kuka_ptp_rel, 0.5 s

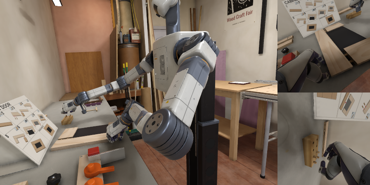R joints 48 46 -57 66 3 -45 10, 712 -514 70, 23 -78 -58, 96 29 0, 7, tips 18 31 106, 18 63 108, 6 43 74, -10 40 67, -21 39 59. L joints 47 30 -92 120 7 -71 101, 396 -29 16, -3 -34 -94, -100 8 0, 18, tips 15 -23 124, 15 -70 125, 6 -43 74, -10 -40 66, -22 -39 60. Torso joints 785. Base. Camera 432 679 386, -25 -95 -18, -96 27 -8

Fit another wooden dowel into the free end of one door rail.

R: PTP_REL {A1 -0.53, A2 -1.25, A3 0.07, A4 -2.00, A5 -1.76, A6 0.89, A7 1.18}
R: GRIP(6.7)
L: PTP_REL {A1 0.03, A2 0.00, A3 0.03, A4 -0.08, A5 0.09, A6 0.08, A7 -0.04}
L: GRIP(18.8)
